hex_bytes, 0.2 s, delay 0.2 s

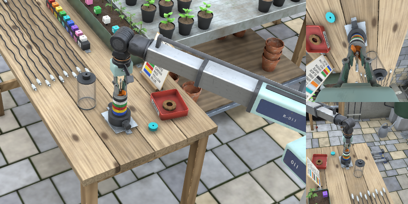R -33 1255 1470, 0 100 0, -92 0 -40, 19. Base. Camera 1421, 5 67 75, 100 -7 0

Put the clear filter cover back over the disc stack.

80080080080080080085F800800800
